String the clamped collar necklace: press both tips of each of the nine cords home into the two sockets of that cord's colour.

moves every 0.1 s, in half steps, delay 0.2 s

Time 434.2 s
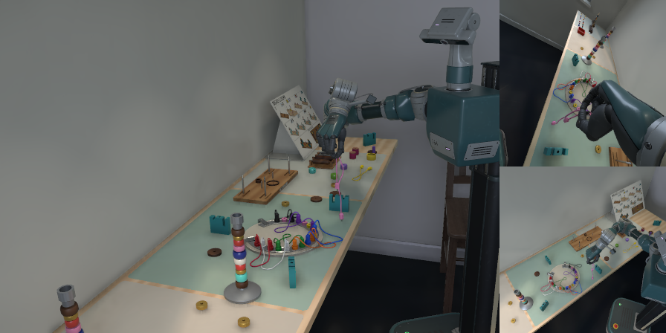C518 R561623624506600496437500422000t518540607i519550609m507546562r490544556l478542551e577609720

R448530528508522509500
R442520529509522508500
R442516529509524508500
R450518531509526508500
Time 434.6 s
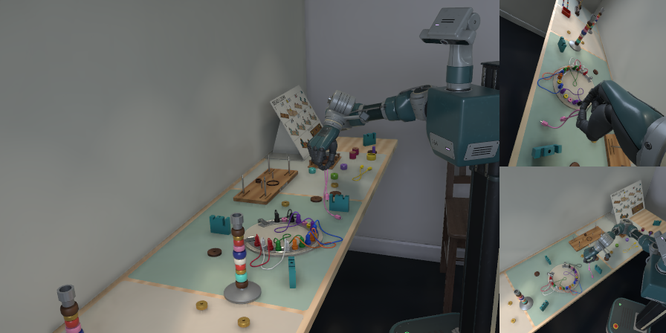C518 R551633629499600501425500433000t518540607i519550609m507546562r490544556l478542551e580612722

R461526533511528509500
R479534534514530508500
R492544535517534507500t502515491i503486489m500500501
R500550532518536508500t502513492i503487490e498510495
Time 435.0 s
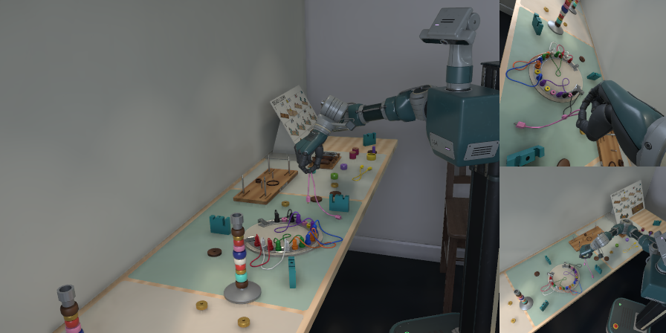C518 R540637636495600508415500448000t518540607i519550609m507546562r490544556l478542551e580613722

R500552528517534507500
R494548519516530504500t502516490i503485488
R480546514514526503500t502513492i503487490
R465540505512522502500
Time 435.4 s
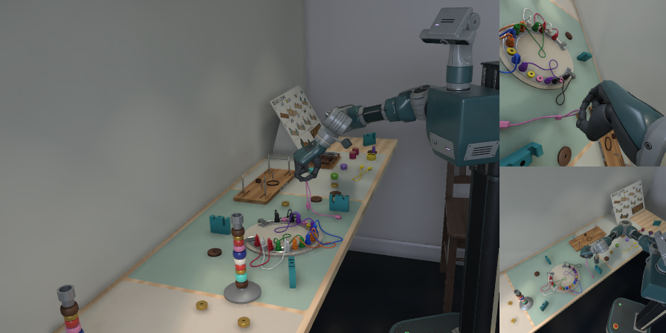C518 R538647643493598521405500470000t518540607i519550609m507546563r490544556l478542551e580615721

R453536501509518500500
R447532496506514501500
R448532494506510501500
R451534493504508500500t502515491i503486489
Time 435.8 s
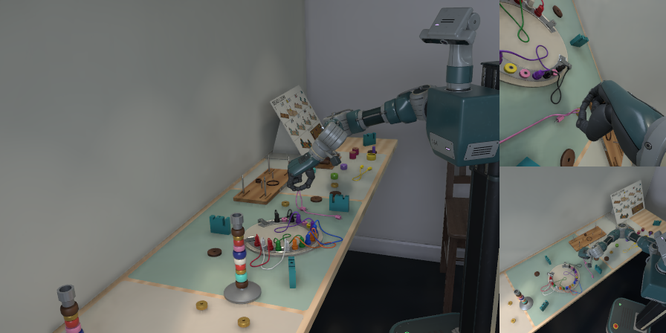C518 R532656645496595530401500486000t518540607i519550609m507546563r490544556l478542551e577619715

R456538493503506502500t502517489i504484487
R464536495t503519487i505482485
R473532499502502501500t502517489i504484487
R480524498m500500499
